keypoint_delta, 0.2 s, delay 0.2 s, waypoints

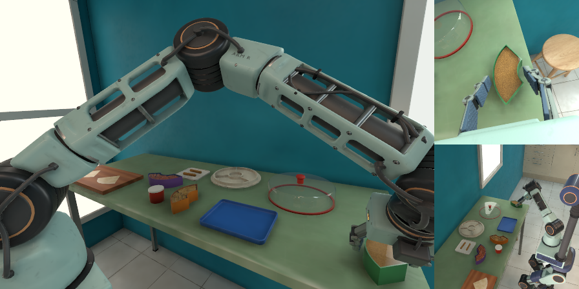R 327 313 349, 31 78 54, 86 1 -51, 79. Base. Camera 359, -1 22 98, 100 5 0

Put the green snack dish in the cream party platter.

R500505501505500498497500502 B500500500
